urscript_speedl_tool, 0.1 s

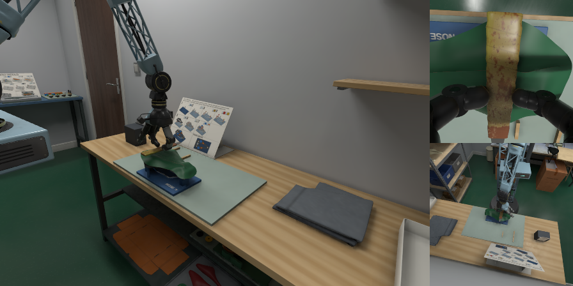R -219 369 887, -1 100 -1, -76 0 65, 25, tips 0 -26 159, 30 118 163, 0 22 161, -30 120 161. Base. Camera 514, 1 36 93, 100 -4 0

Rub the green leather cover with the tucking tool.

speedl(in_tool([0.001, 0.010, 0.062, 0.00, 0.00, 0.00]), a=5)
rq_move(238)
set_thumb([0.000, 0.000, 0.000])
set_index([0.000, 0.000, 0.000])
set_middle([0.000, 0.000, 0.000])
set_ring([0.000, 0.000, 0.000])
set_base([-0.001, 0.000, -0.01])
